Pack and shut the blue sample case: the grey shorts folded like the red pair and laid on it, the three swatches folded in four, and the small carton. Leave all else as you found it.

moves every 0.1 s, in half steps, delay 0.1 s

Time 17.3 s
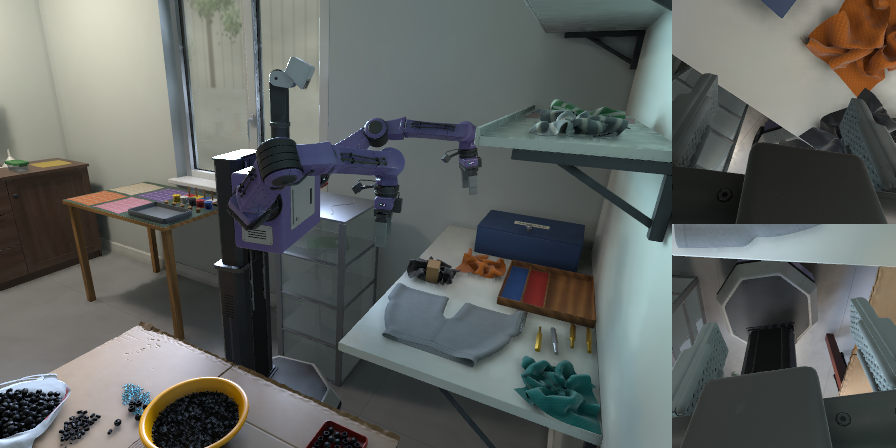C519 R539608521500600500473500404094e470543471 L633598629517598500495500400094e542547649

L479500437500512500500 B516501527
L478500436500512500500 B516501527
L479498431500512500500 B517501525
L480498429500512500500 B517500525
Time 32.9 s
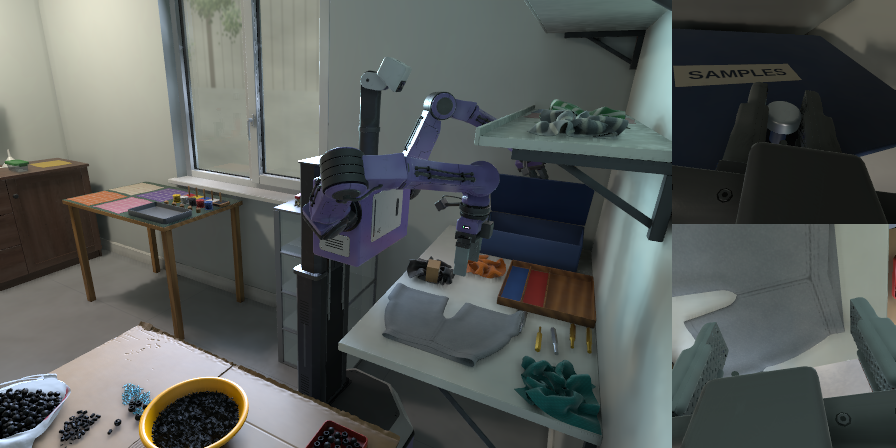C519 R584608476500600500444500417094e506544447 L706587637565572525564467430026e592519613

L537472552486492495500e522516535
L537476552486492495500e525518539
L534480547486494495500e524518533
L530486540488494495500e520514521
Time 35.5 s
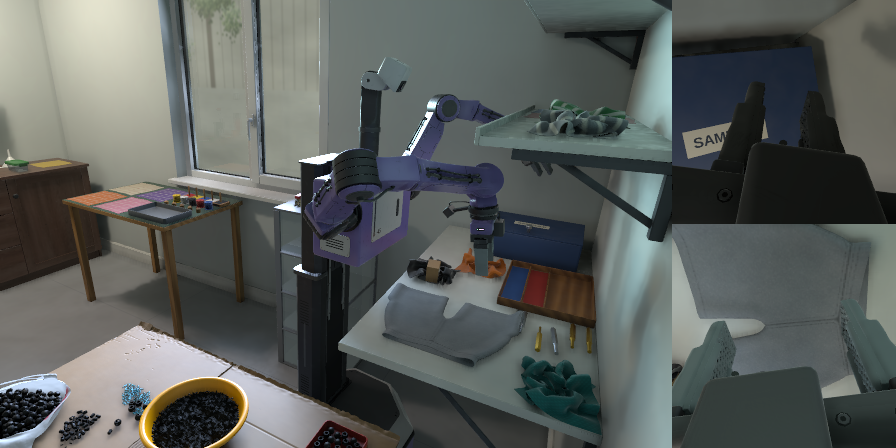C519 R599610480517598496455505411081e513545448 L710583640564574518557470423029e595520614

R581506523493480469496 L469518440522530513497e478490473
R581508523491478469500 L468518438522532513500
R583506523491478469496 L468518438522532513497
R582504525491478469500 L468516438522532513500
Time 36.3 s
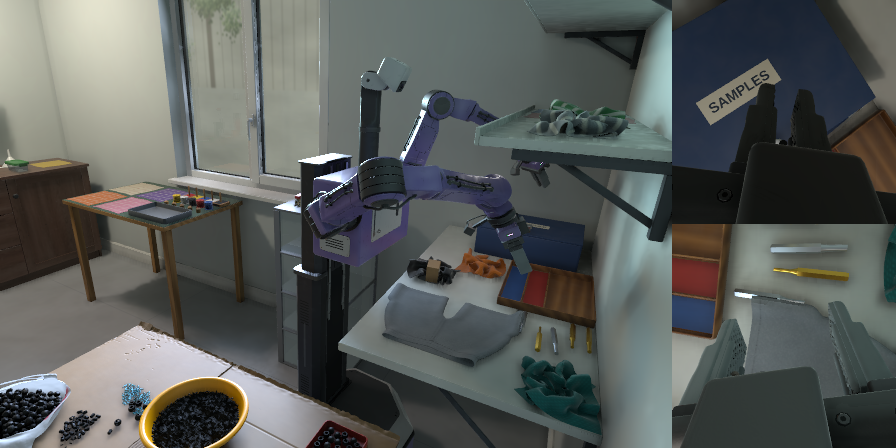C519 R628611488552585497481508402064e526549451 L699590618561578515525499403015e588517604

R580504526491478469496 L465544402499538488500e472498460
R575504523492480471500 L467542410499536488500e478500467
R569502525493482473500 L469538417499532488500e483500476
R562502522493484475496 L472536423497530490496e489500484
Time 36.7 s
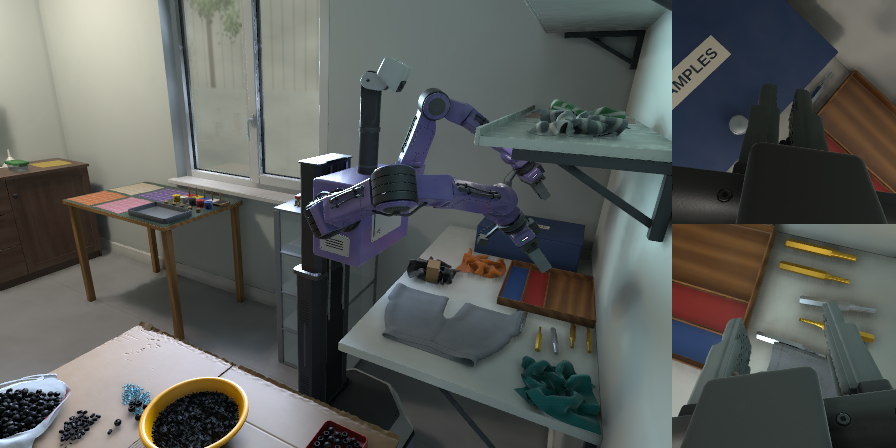C519 R641612493566575501495505400056e533553453 L693597601568574500502498400012e582516596

R559502519496484476500 L472532429499528490500e493500489
R555502518494486479500 L473532431499528490500e496500495
R543500513495488483500 L472532429499528490500e497504476
L473532424497530490500
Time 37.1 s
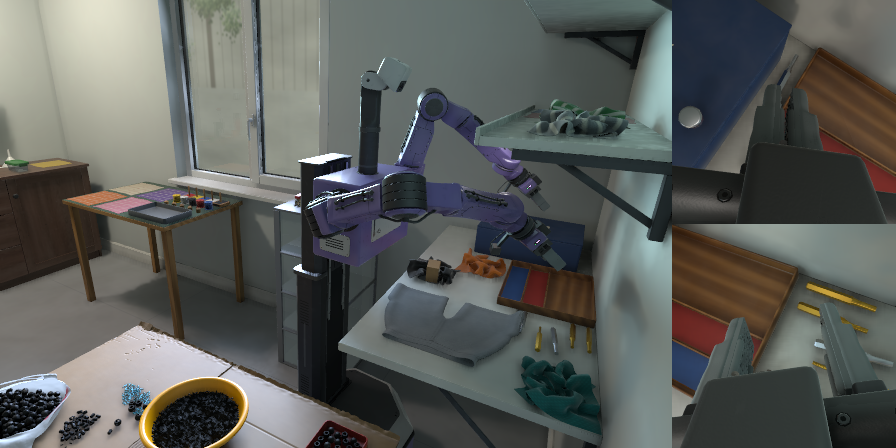C519 R652613496576565505505501400052e539557454 L688603588571569488485498401007e581517593

R509500504 L472534421499530488494
L468536413499534488500
L466536414499532488500
R499500498 L477524440498524492500
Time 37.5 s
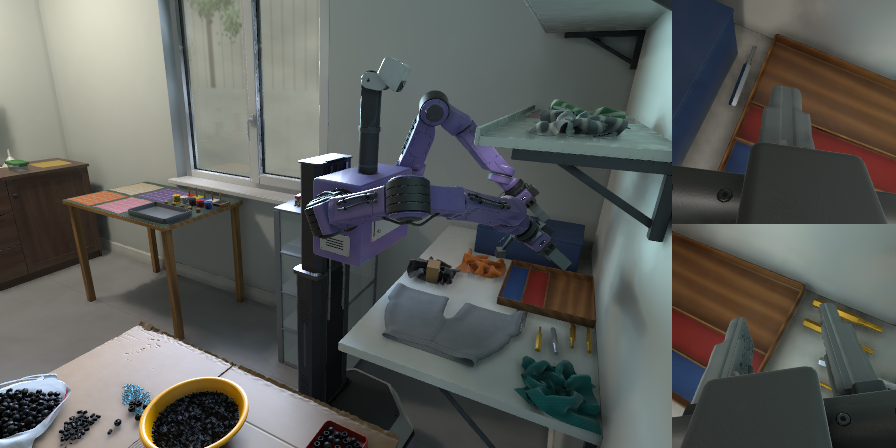C519 R655613498578562507509500400052e540559455 L683610574572564475467500406000e580520581

L488512472
hold
hold
hold
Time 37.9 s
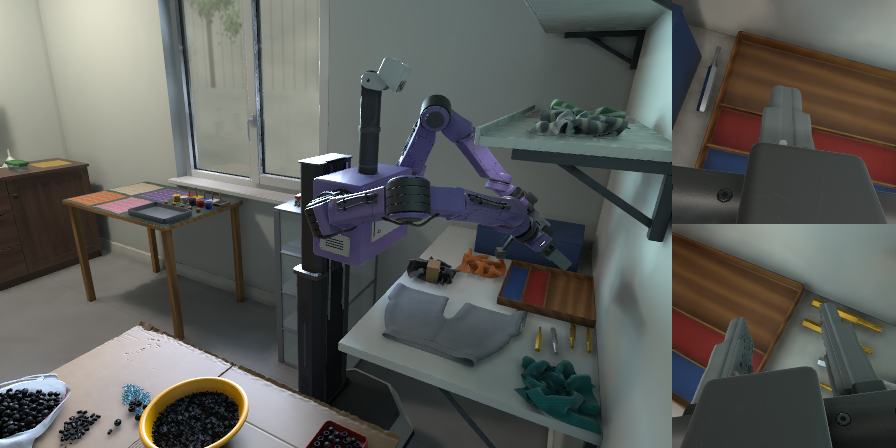C519 R655613498578562507509500400052e540559455 L680613566571562467457500410000e580522575

hold
Le506492521
Le510486537
Le511486540
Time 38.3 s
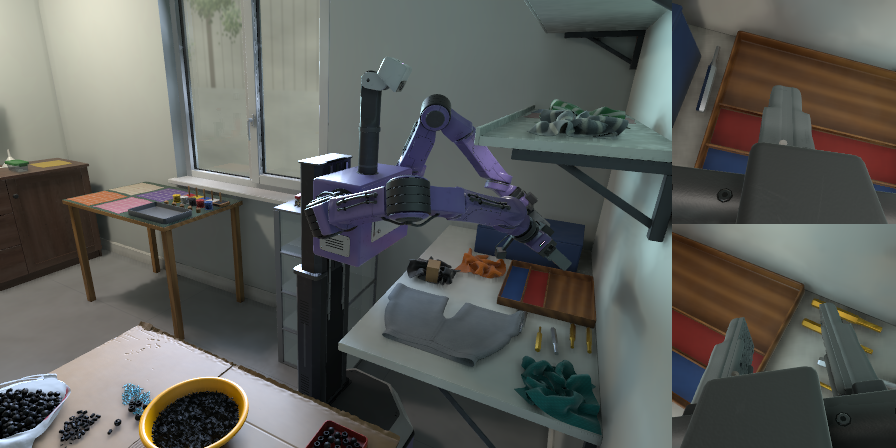C519 R655613497578562507509500400052e540559455 L680613566571562466457500410000e580522576

hold
L500500500
hold
hold
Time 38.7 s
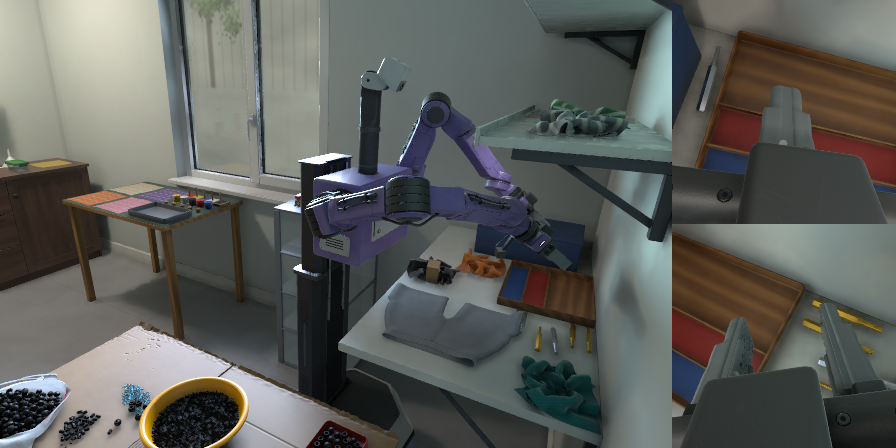C519 R655613498578562506509500400052e540559455 L680613566571562466457500410000e581520581

hold
hold
B500500505
B500500515
B500500530
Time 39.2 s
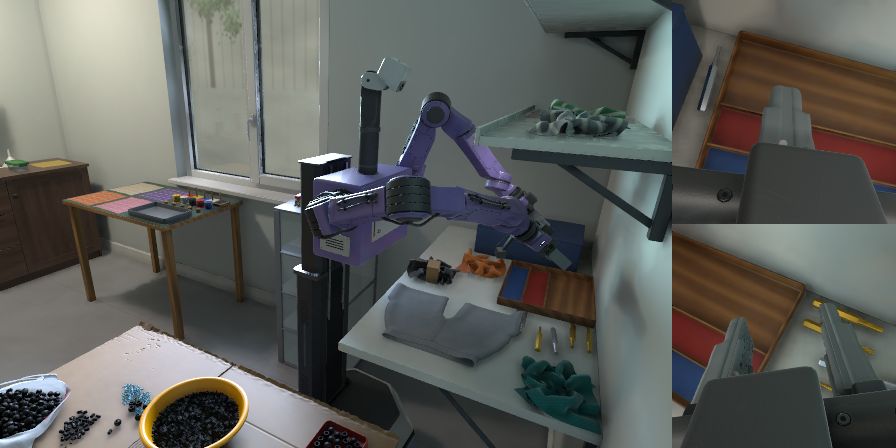C519 R656613498578562507509500400052e540559455 L680613567571562467458500409000e581520581

R501500504 L501500504 B500500544
R502500506 B500500556
R502500506 L500500506 B500500566
B500500574
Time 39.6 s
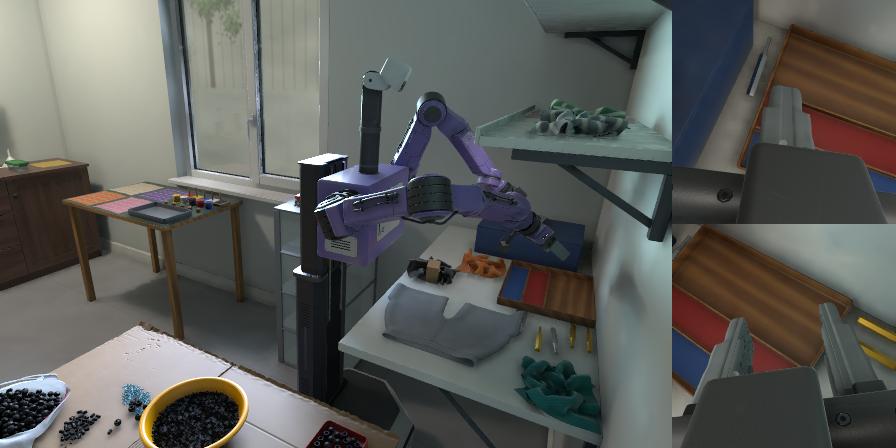C519 R663613517577562517522500402052e553559458 L679613588575562476470500405000e579520588

L499500502 B500500579
R499498502 B500500581
B500500581
B500500578
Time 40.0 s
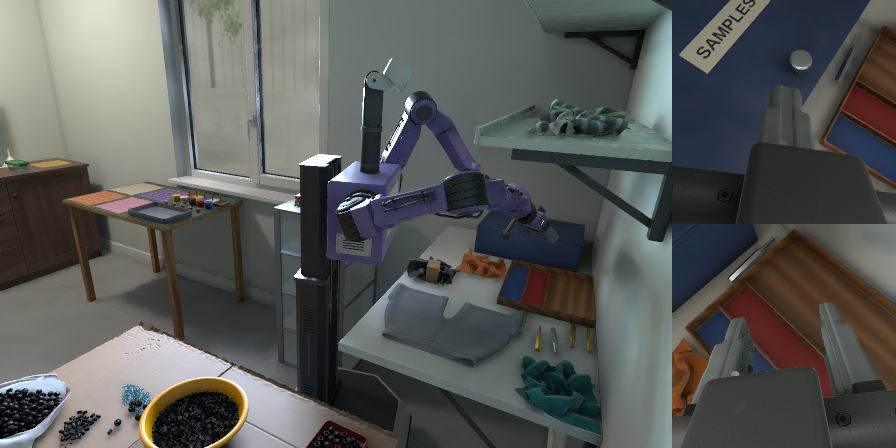C519 R670613546572562531540500408052e575559469 L672613619578562491489500401000e573520601

R500500500 B500500572
B500500563
B500500552
R499500496 B499500539
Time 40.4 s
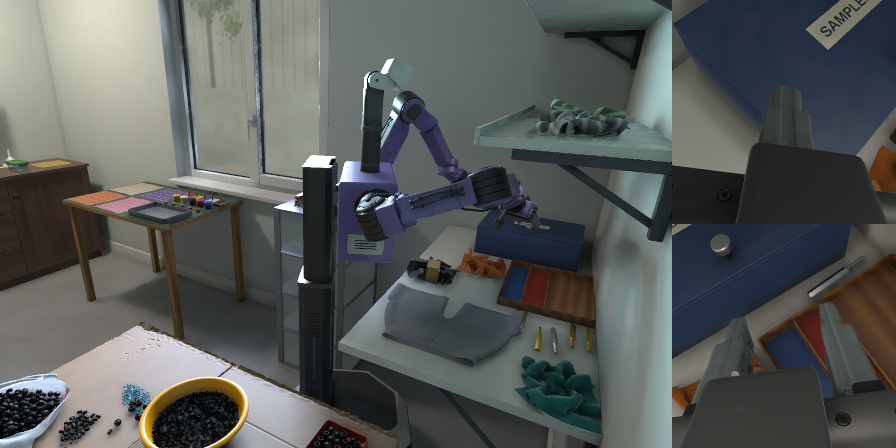C519 R671613578564562545558500418052e594559483 L658613650578562507509500400000e565520612

L501498496 B499500525
L501498496 B500500511
R500498494 L503498495
hold
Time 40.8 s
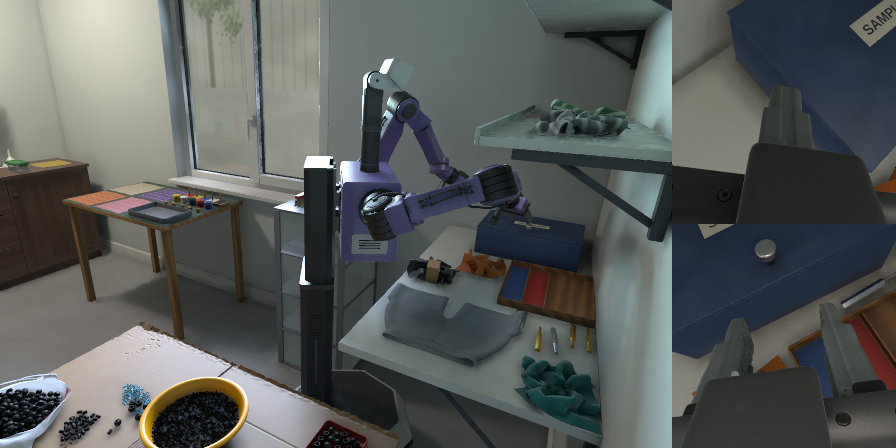C519 R669613590560562550564500423052e600559489 L650613661578562513517500401000e561520615

hold
hold
hold
hold
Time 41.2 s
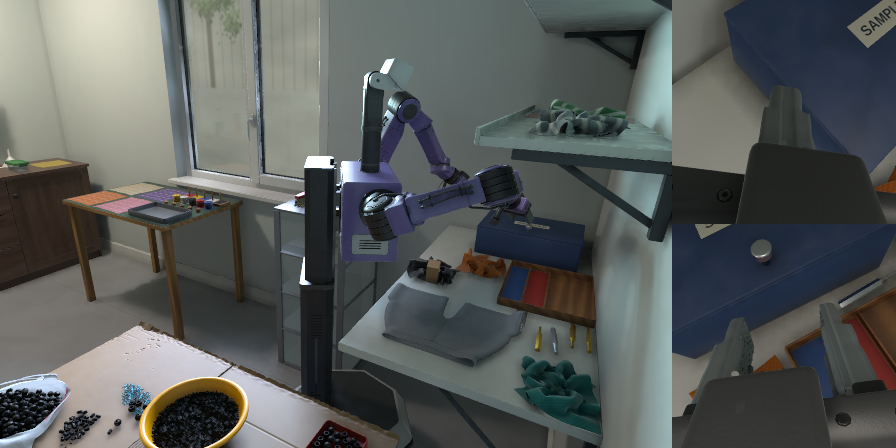C519 R670613589560562550564500423052e600559488 L651613660577562513517500401000e561520615

hold
R518512520501502498500 L496502487500506494500
R534524540503506497500 L493506475499512488500
R545534558505508495500 L491508467500518484500
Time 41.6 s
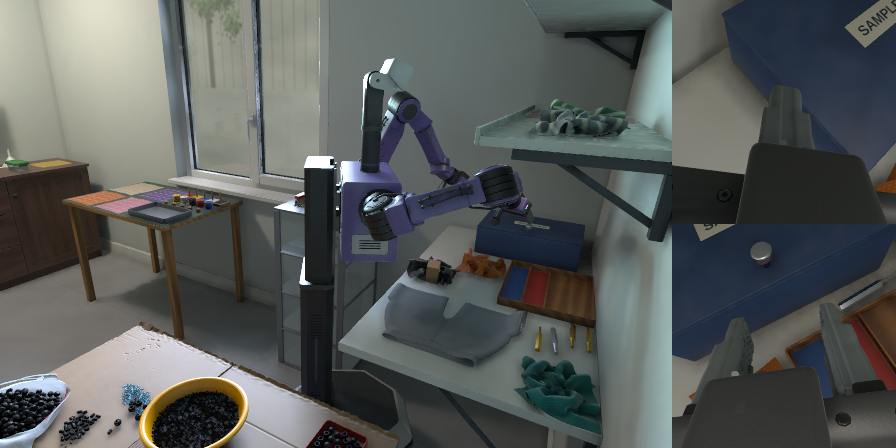C519 R671613591561561550564500423052e600559489 L651613659579560512515500401000e561520615

R548536561505508495500 L491508467500520484500
R548536559504508493500 L490508465502520483500
R547534558504508493500 L488508464500518484500
R547534558504510493500 L490506463499518482500
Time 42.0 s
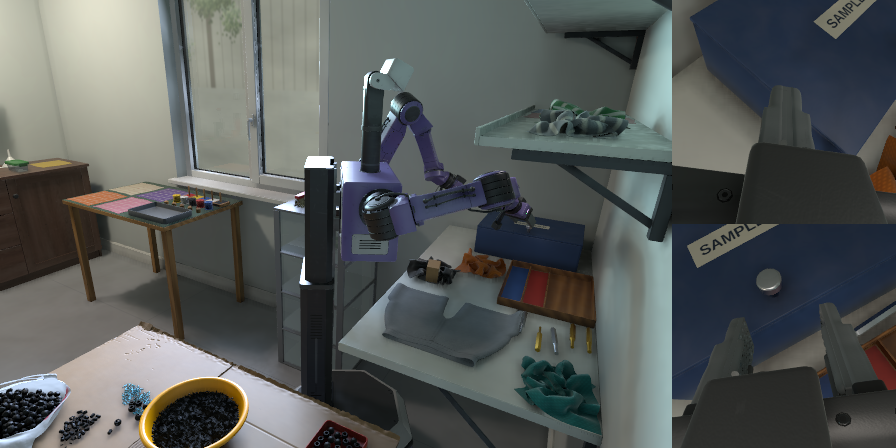C519 R679620602565558549560500420052e604565502 L649614653585552503504499400000e563521613

R547534558505508495495 L488506464499518482500
R544532548503506495500 L488508466499520482500
R539528537503502497492 L488508466500520484500
R536524525 L490508463500520484500e515500548
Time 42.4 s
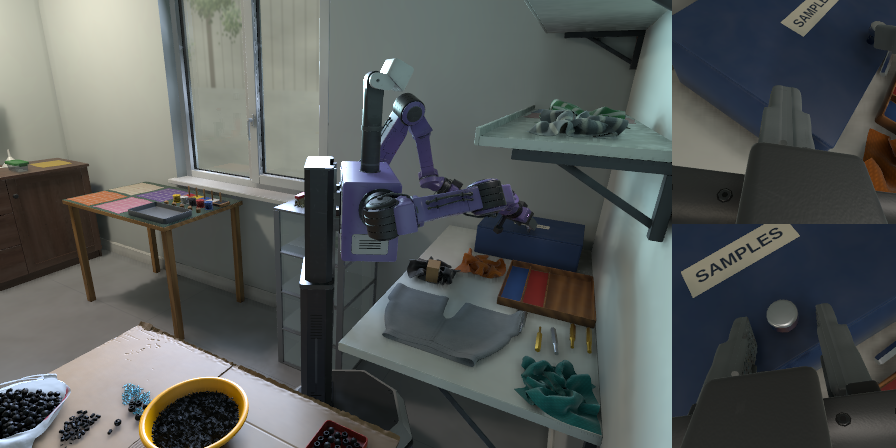C519 R687626611569555547556500417043e605573515 L647616647590542493492499400000e566522615

R533524520 L488508464500518485500e507496571
R523516514 L493504475499512488500e502496566
Le499496540
L499500496499502498500
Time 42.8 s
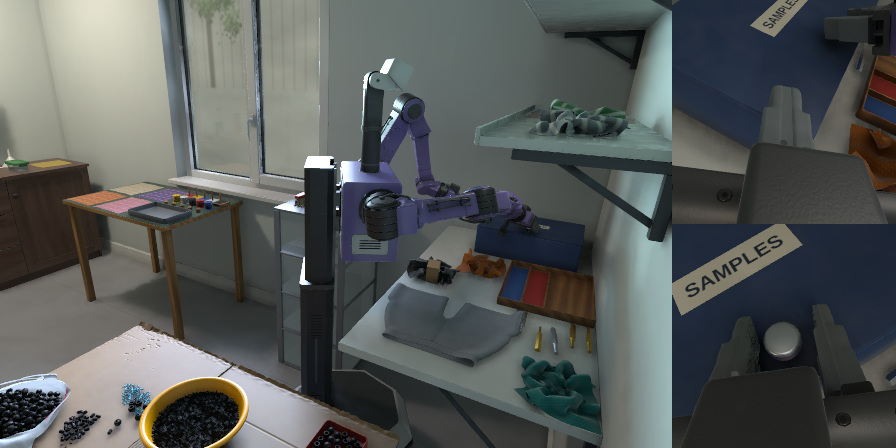C519 R692630614569554547556500417043e605580523 L646617641593534484483500401000e568522625

R499498498500500500460
R501500496500500500460
R501500498500500500461 L500500500
hold
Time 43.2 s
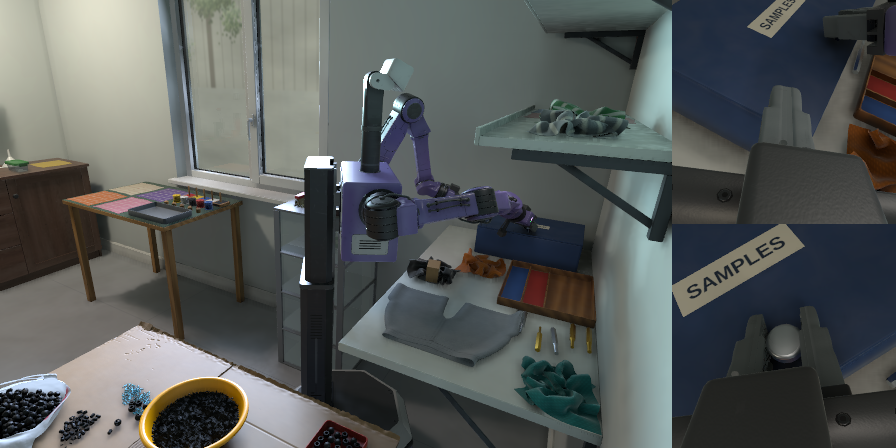C519 R692630615569554547556500417025e605581524 L645617641593534484483500402000e567522627

hold
hold
R499500496
R496500493
R494500487
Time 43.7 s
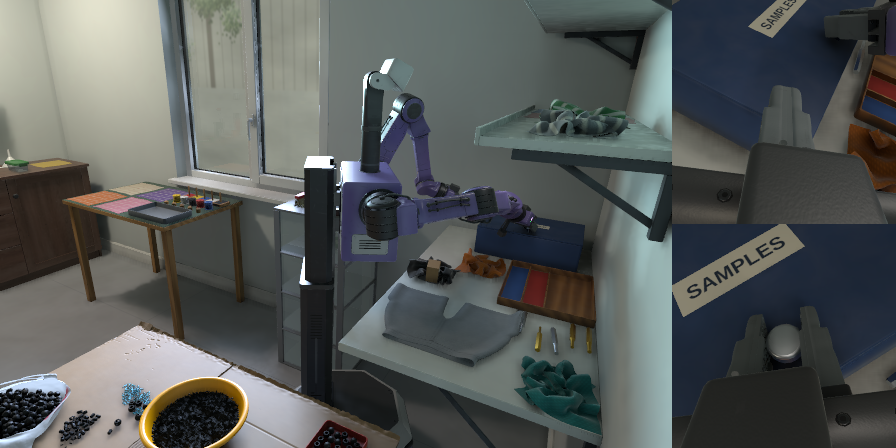C519 R692630615569554548556500417025e605581524 L646617641592534484483500402000e567522627

R491500484
R489500482
R488500480
hold
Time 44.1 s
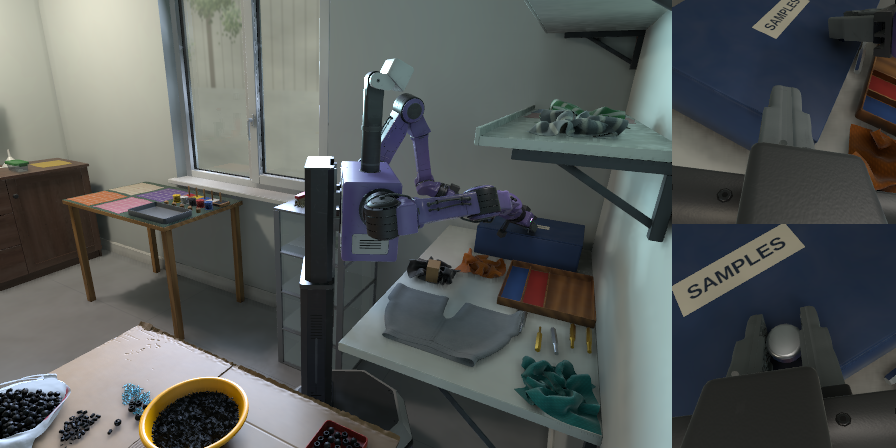C519 R692630613569554548557500418025e605579521 L646617641592534484483500402000e567522627

hold
hold
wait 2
R496500493
R495500491
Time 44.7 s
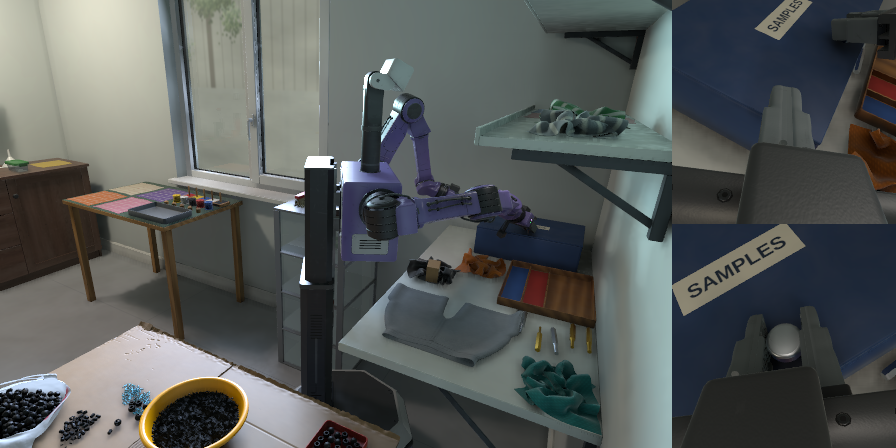C519 R691630612569554548557500417025e605579520 L646617641592534484483500402000e567522627

R495500489
R495500489
R495500491
R499496496498502501500
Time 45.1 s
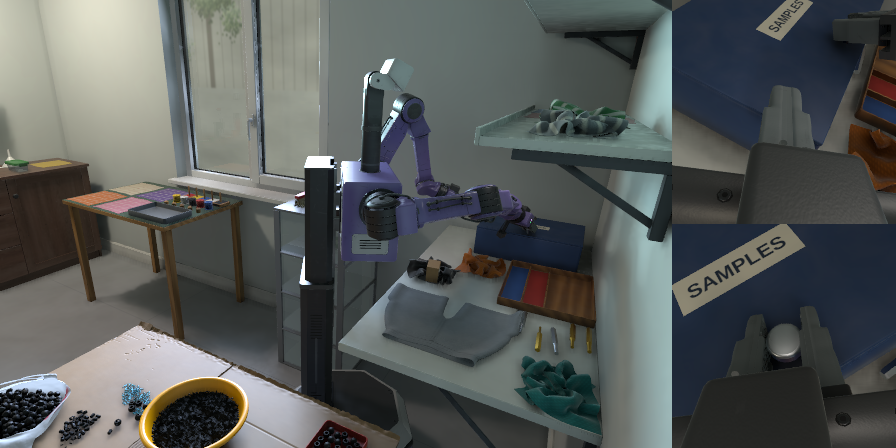C519 R691630612569554548556500417025e605578519 L646617641592534484483500402000e568522627

R502474499494502500500
R505448505489500497500
R507426511484500496500
R510422514484498494500
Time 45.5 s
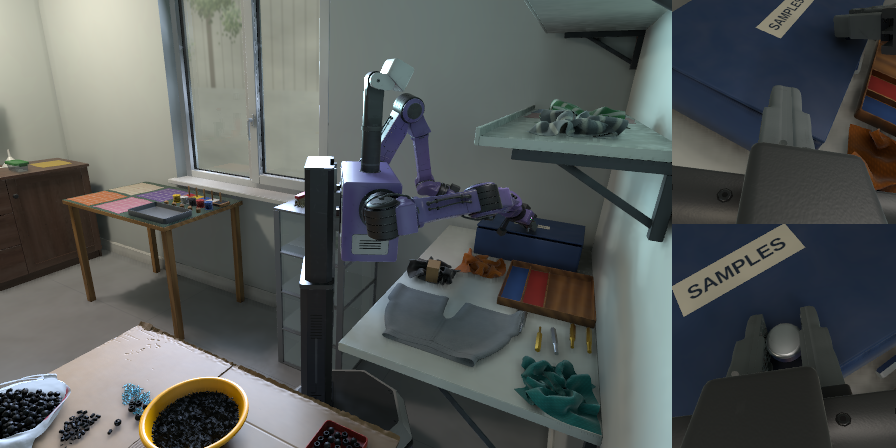C519 R691627612569556546556498417025e605576520 L646617641592534484483500402000e567522627

R513422517484498494500
R517426522486496494500
R520426526486496494500
R520432528486496495500
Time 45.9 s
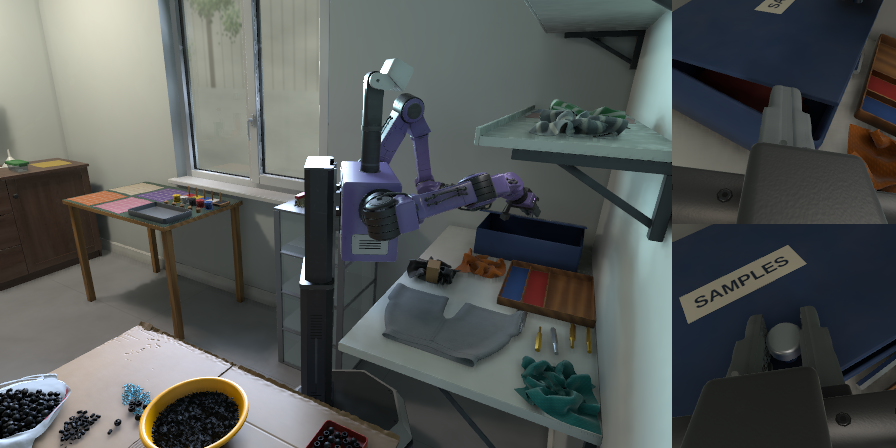C519 R693614615570558541557488419026e602572527 L646617641592534484483500402000e567522627

R514454521 L500500500
R507476511
R502494501
hold
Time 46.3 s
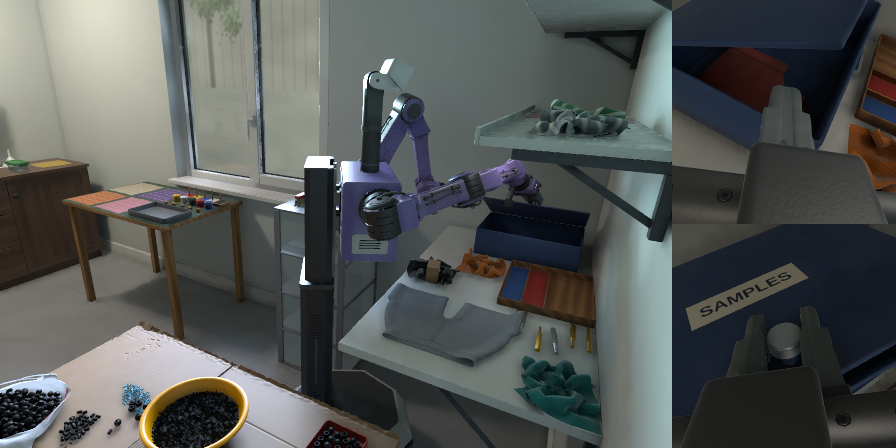C519 R695605619570560538559482421025e598573537 L646617641592534484483500402000e567522627

hold
L526510495e506504550
L553520489e502514628
L571526487e492538705
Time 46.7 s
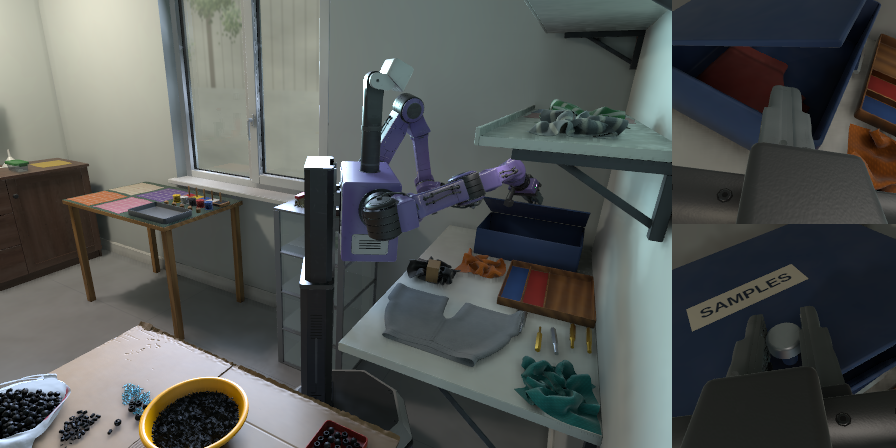C519 R695605619571559539558482421025e598573537 L646617641592534484483500402000e568522628

L568524490500502500500e495552684
L548514493e500544612
Le505522540
L507500496
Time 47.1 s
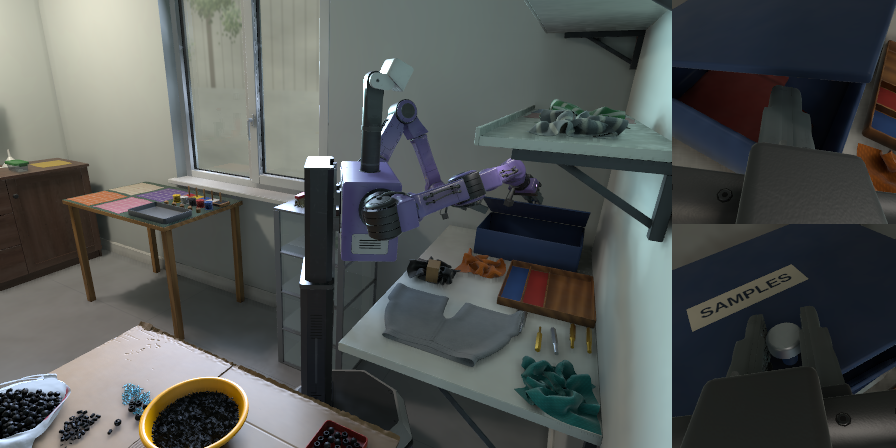C519 R695604619571559539559482421025e599573536 L658622639592534483482500402000e568529657

L499500498
hold
hold
R500500500500500500522
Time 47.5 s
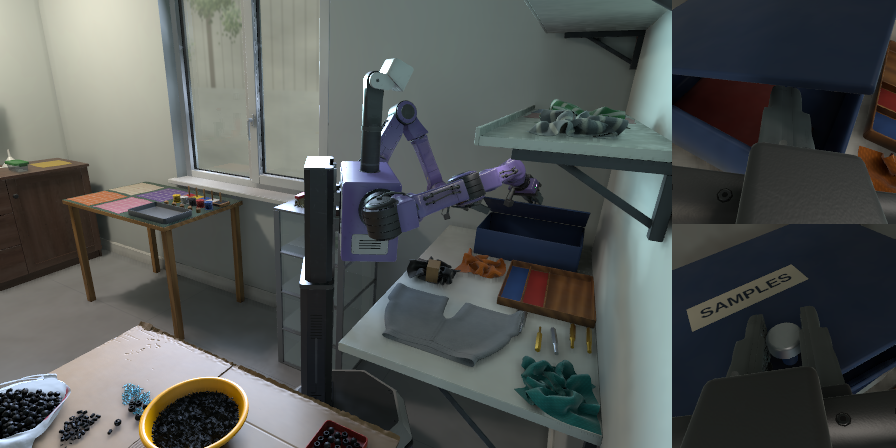C519 R695604619571559539558482421025e598573537 L659622639592534483482500402000e568530659

hold
R500502500
hold
R498498499
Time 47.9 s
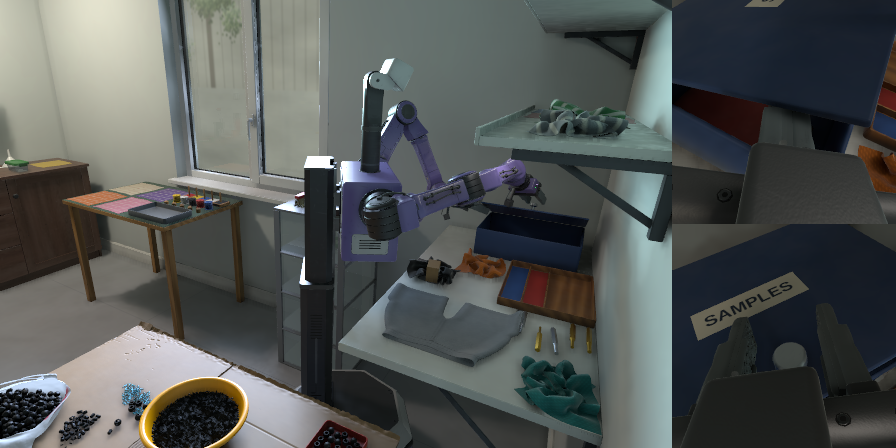C519 R695604619571559539558482421047e598573537 L659622639592534483482500402000e568530659

R478482487
R456460475
R436446464
R431444461e497420416
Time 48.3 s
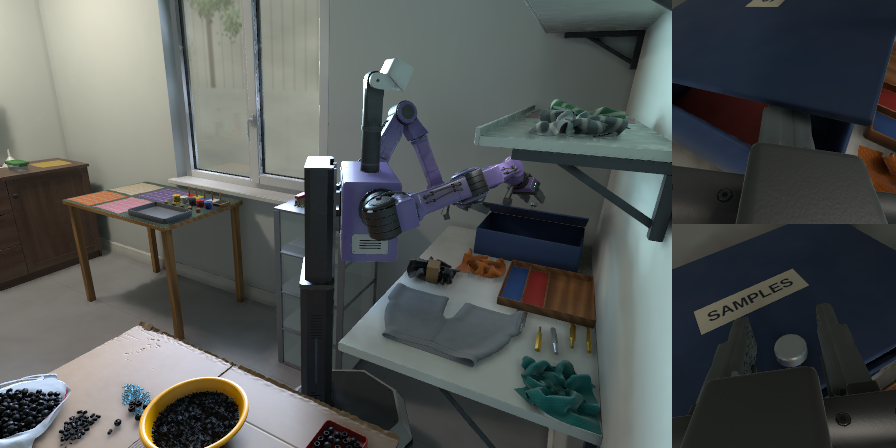C519 R692602617571559539558482421047e600568531 L659622639592534483482500402000e568530659

R449460473e494448441
R473480485e498476471
Re500494494
R500500500
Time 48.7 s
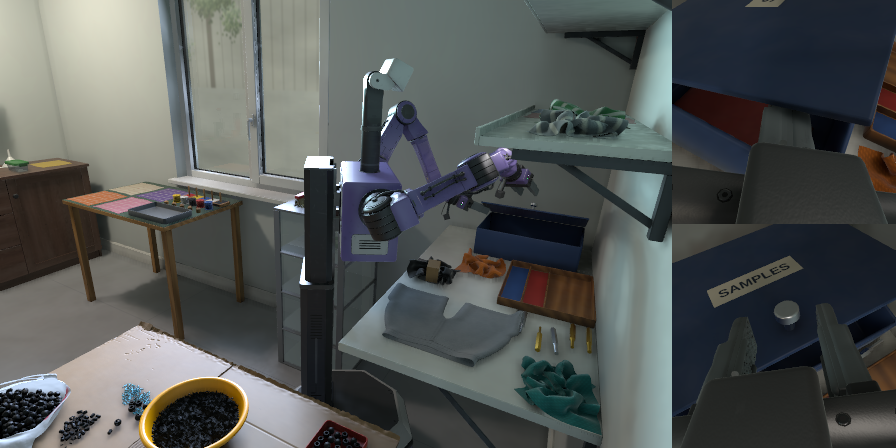C519 R683594612571559539558482421047e599557520 L659622639592534483482500402000e568530659

hold
L502496499
L507476509e489482474
L514448519500496500500e477464446
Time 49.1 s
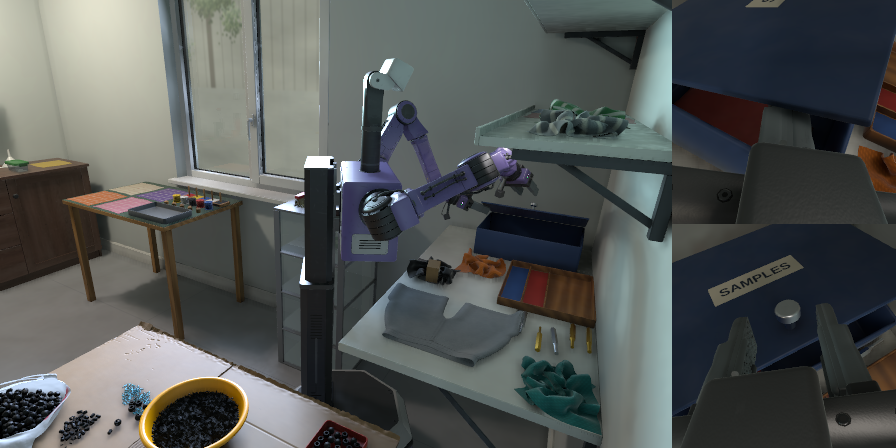C519 R683594612571559539558482421047e599557520 L659622639592534483482500402000e568530659

L520428528500490500500e471452419
L524424533500482500500e473454404
L524430533501480502500e477462401
L524436535501478504500e482472405
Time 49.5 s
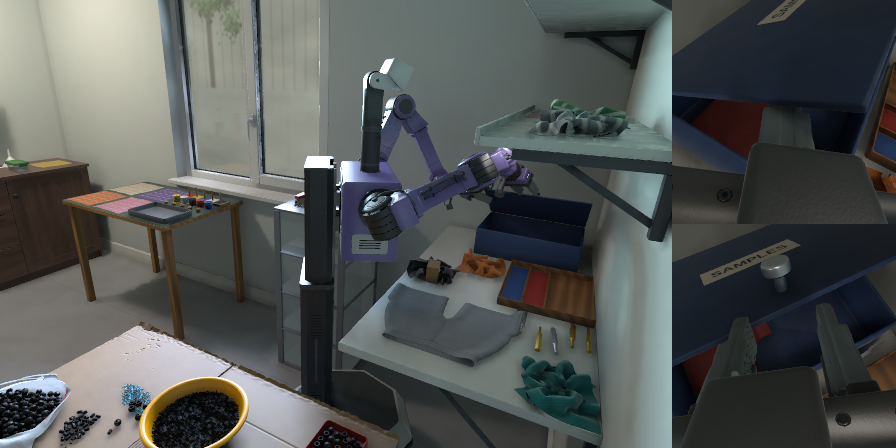C519 R683594612571559539558482421047e599557520 L662610644593535489488499401000e564523647

L526446532501478504500e486482413
L526450534501476504500e492490417
L527456536500476506500e494496427
L528456540500476508500e497498437
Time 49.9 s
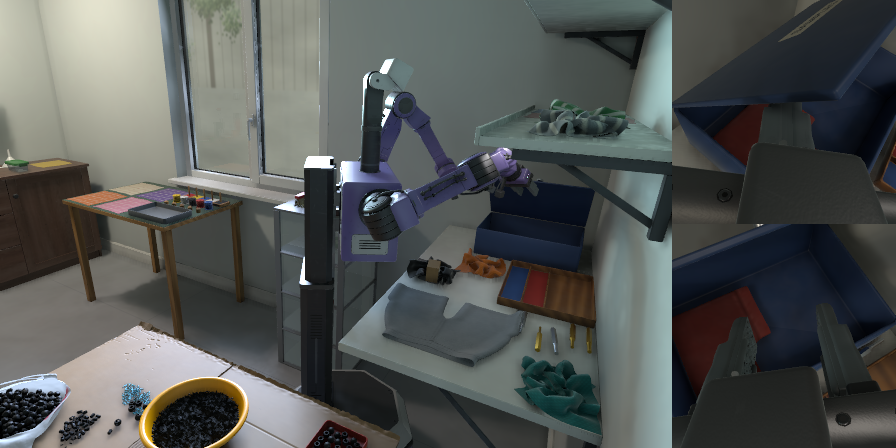C519 R683594612571559539558482421047e599557520 L666601650593537502502499400000e561519632

L526460543500476508500e502504441
L527464544500474506500e511508443
L527468544500474506500e514510455
L527470546498474509500e517510470
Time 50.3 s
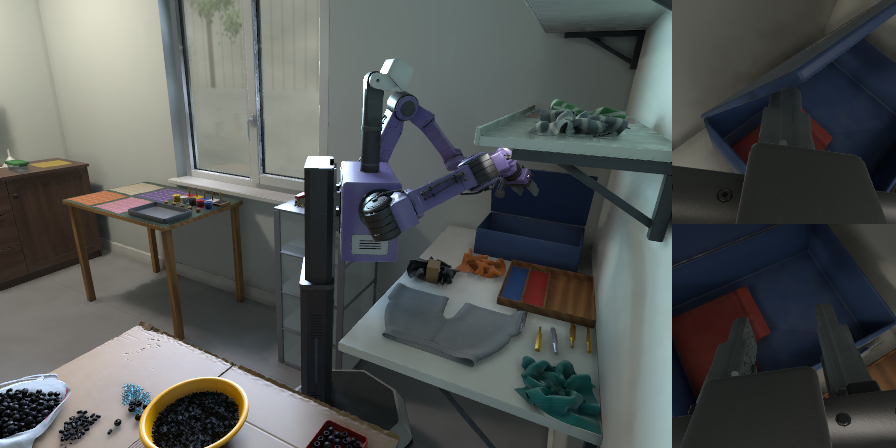C519 R683594612571559539558482421047e599557520 L671594658589542515517499401000e561519621

L529474546498476509500e519510485
L529478546498476507500e523512492
L527482546499480504500e523510502
L526486543499484504500e521508515
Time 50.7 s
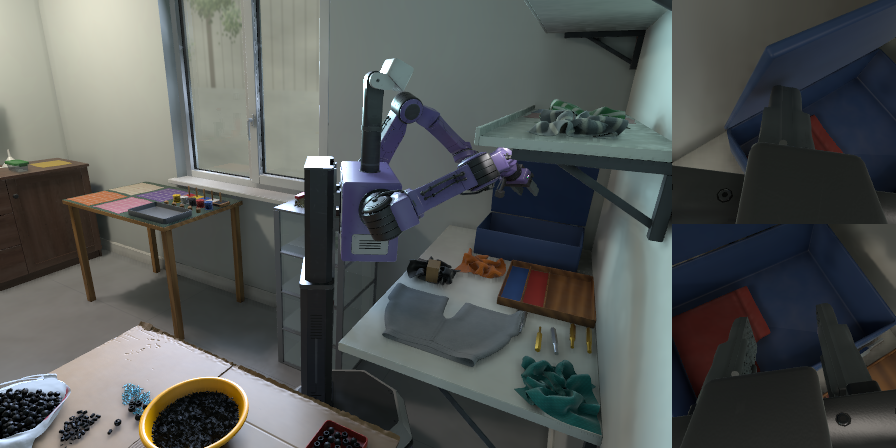C519 R683594612571559539558482421047e599557520 L676590666584547527531499405000e565521618

L523488539499488504500e518506526
L522492535499488504500
L519494532499490502500
L515496525
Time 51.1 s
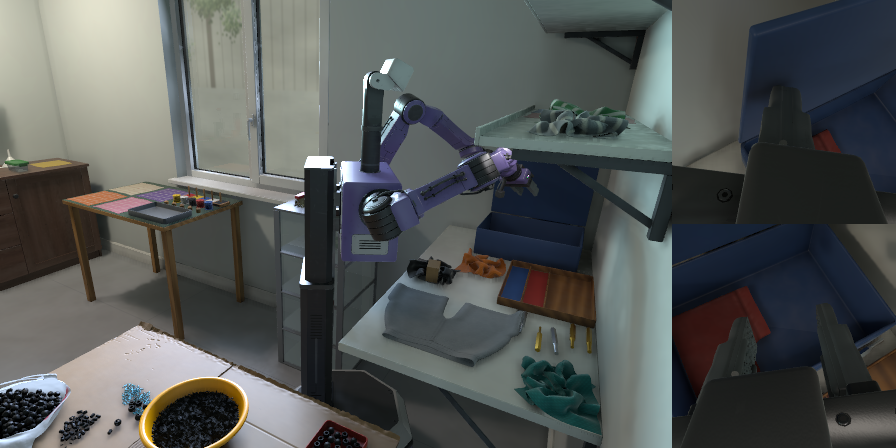C519 R683594612571559539559482421047e599557520 L680588673580550534539500408000e568522622

L512496520500496500500
L508498514
hold
L503500503
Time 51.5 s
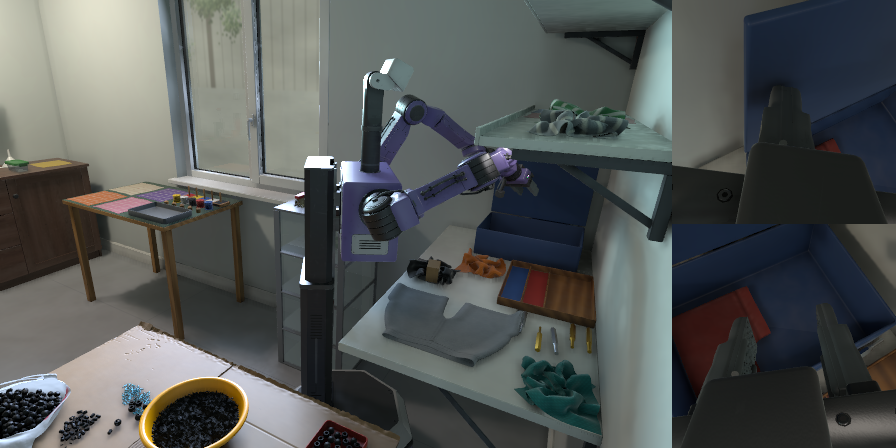C519 R683594612571559539558482421047e599557520 L682588676579550536541500409000e570523625

hold
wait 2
L502498501
L505496505
L510494506
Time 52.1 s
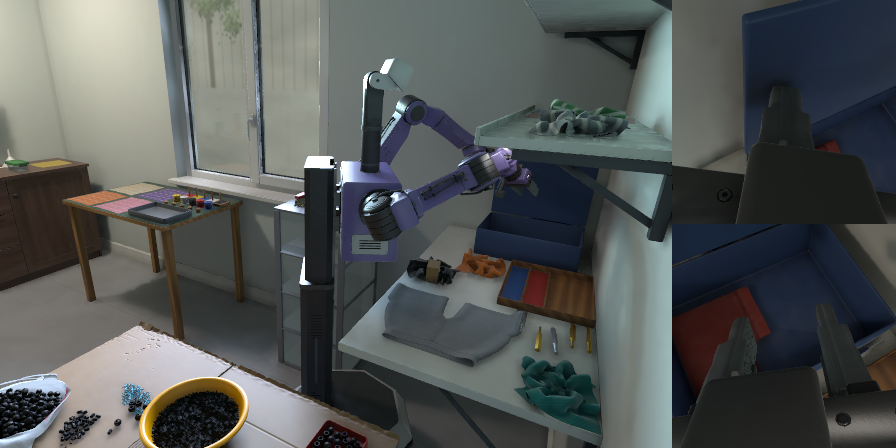C519 R683594612571559539558482421047e599557520 L683588677579550536541500409000e570523626

L510496506
L509496504
L509496504500498500500
L504496499
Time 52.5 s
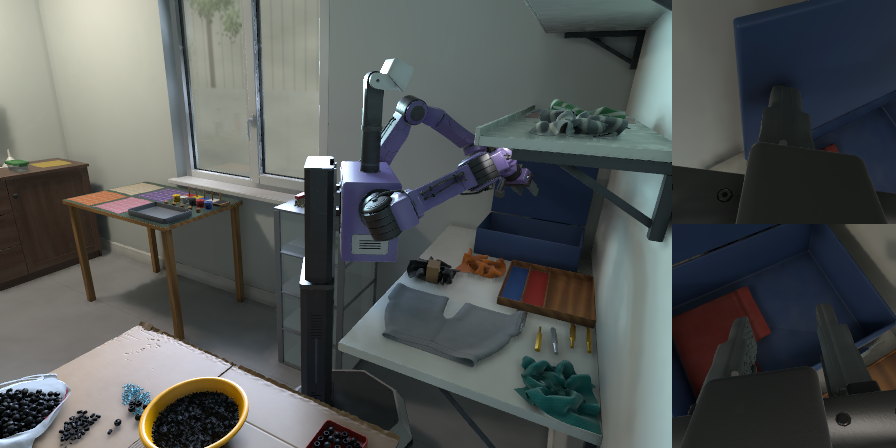C519 R683594612571559539559482421047e599557520 L684587678579550536541500409000e571524628

L498498492
L493500489
L492500488
L492500488
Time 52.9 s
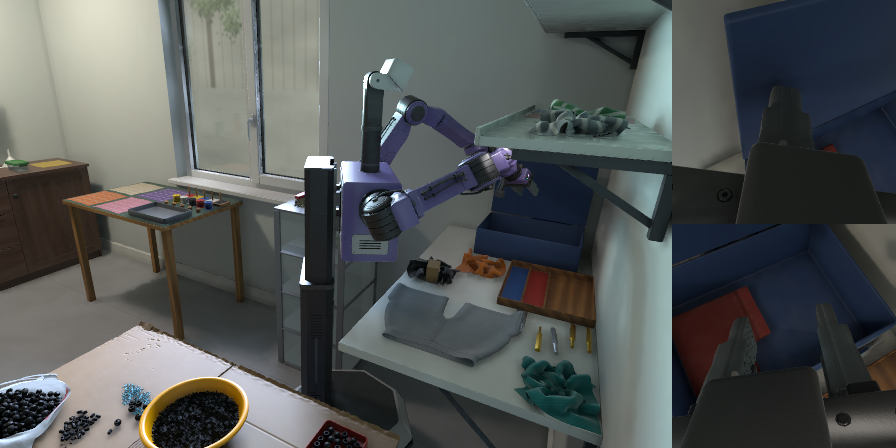C519 R683594612571559539558482421047e599557520 L684587677578550536542500409000e571524627

L492498488
hold
hold
hold
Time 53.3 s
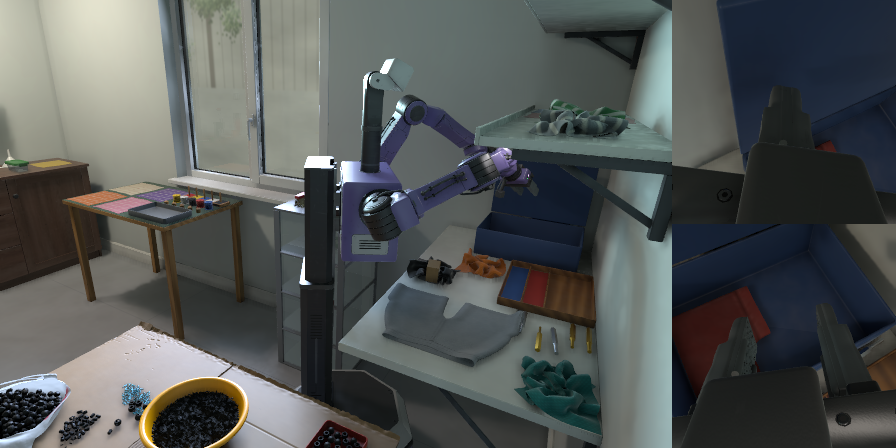C519 R683594612571559539558482421047e599557520 L683586675579550536542500409000e570523624

hold
R511504464504510501500
R522510428509518504500
R529514396514526505500
R528516393516526504500
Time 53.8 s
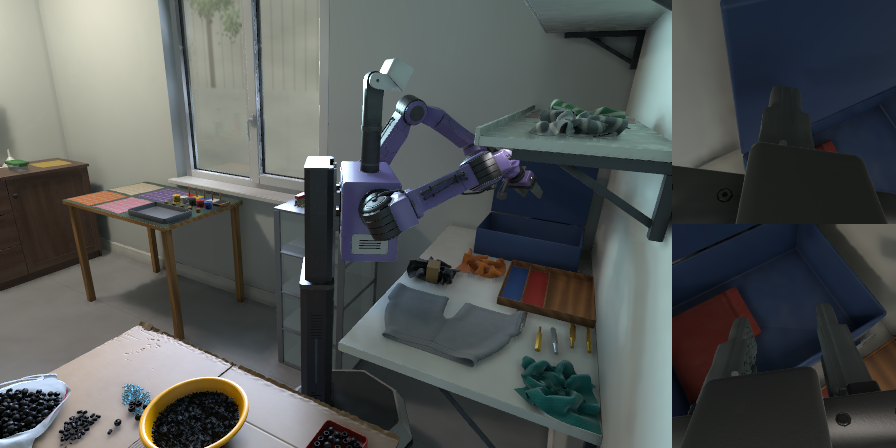C519 R685595605573559536553485417047e600556516 L683587675579550536542500409000e570523625

R529516394516526504500
R529516396516526504500
R529516396514526505500
R527516401514524505500
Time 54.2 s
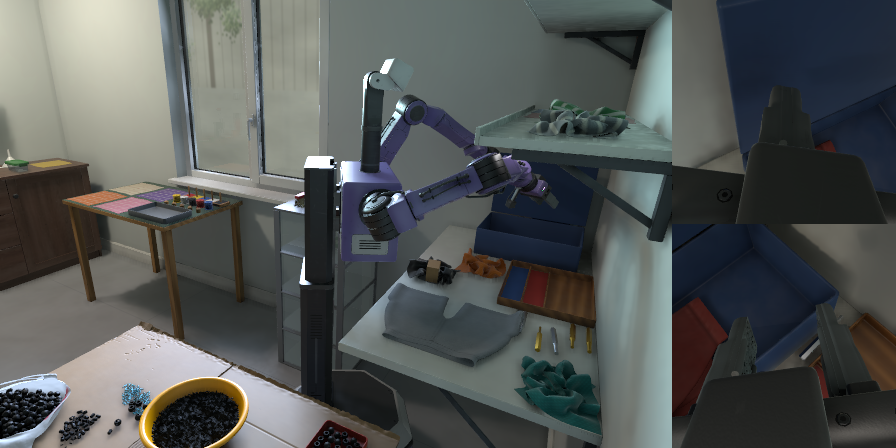C519 R691598586576557530540495408047e600555504 L683586675579550536542500409000e570523625

R518510431509516504500 L499500498
hold
hold
R501500502
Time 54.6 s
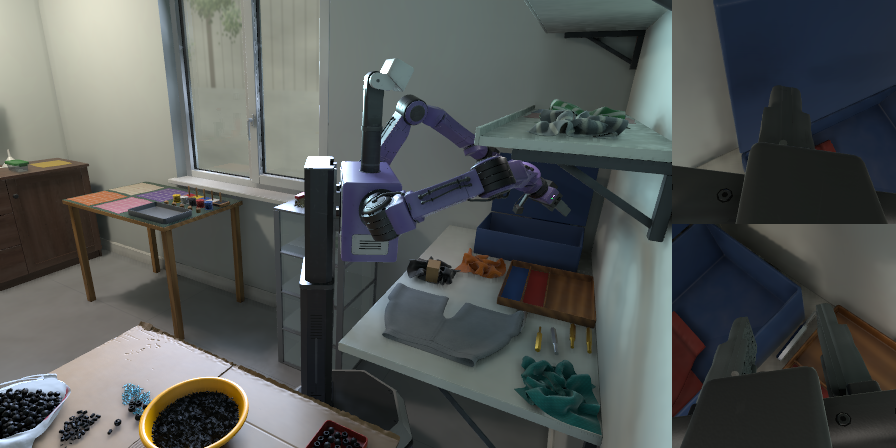C519 R694600575578557526531501405047e599555496 L683586674579550536542500409000e570523624

hold
hold
L501500496500502500500
L506500490499504498500
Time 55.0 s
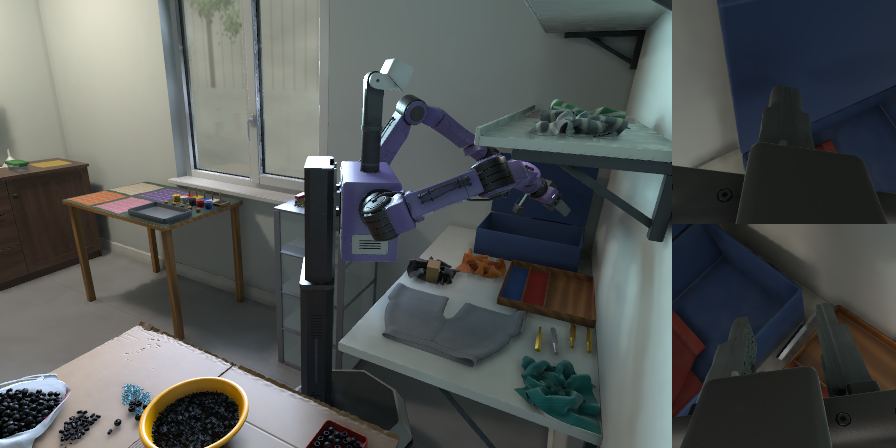C519 R694600575578557526531500405047e600555496 L683587675578550536542500409000e570523624

L512502482497510497500
L519502470495514495500
L523504454492520494500e501500520
L525506439488526493500e503500520
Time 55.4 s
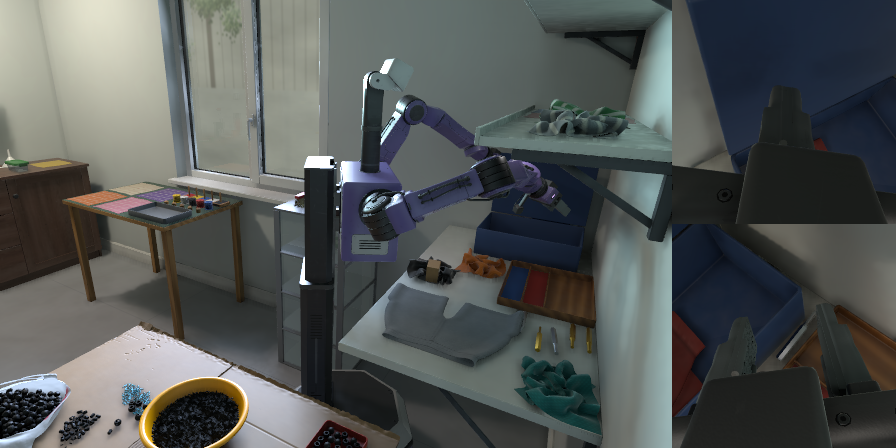C519 R694600575578557526531500405047e600555496 L685587671581549531537497407000e570523626

L526510422484534494500e503502524
L522512409481538497500e503502532
L518516393477544500500e502504537
L507518382474548503500e502504543
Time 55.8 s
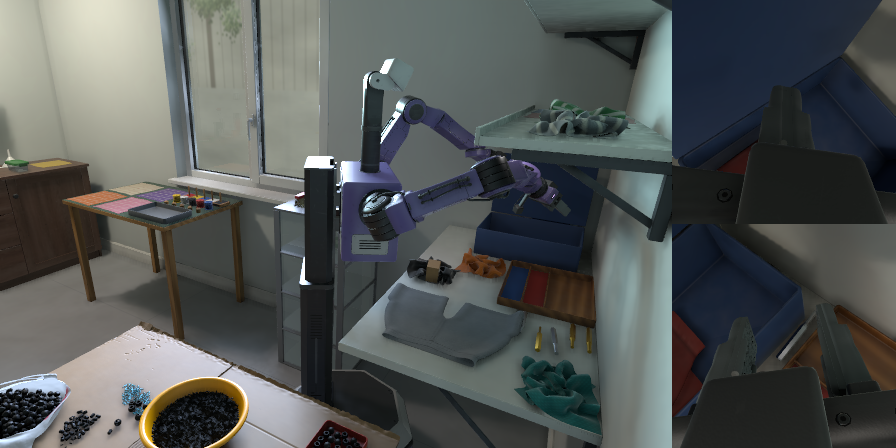C519 R694600575578557526531500405047e600555496 L690589657587549509517487402000e571524630

L492522372470554510500
L473524366469556517500e499506550
L453528368470558527500e499508550
L435534377474556534500e499510550
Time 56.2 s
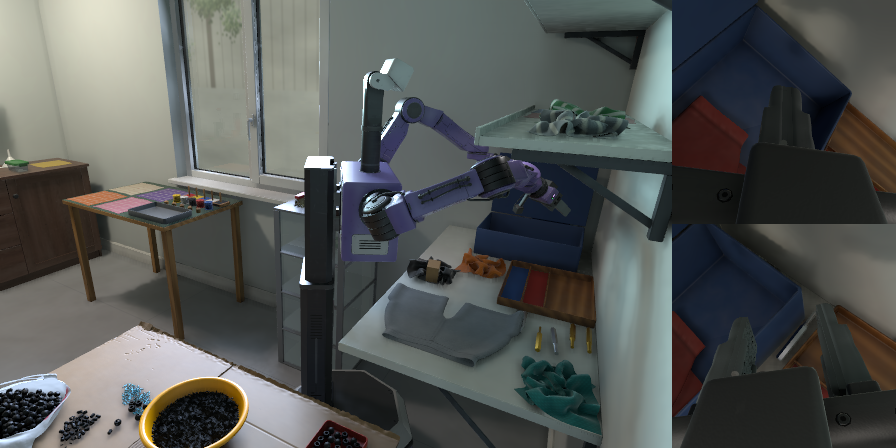C519 R694600575578557526531500405047e600555496 L688593635581552473488470405000e571524637

L418538392481554543500e499512550
L404540415489550549500e499512550
L397542441500546552500e497514551
L394542471511538553500e497516551
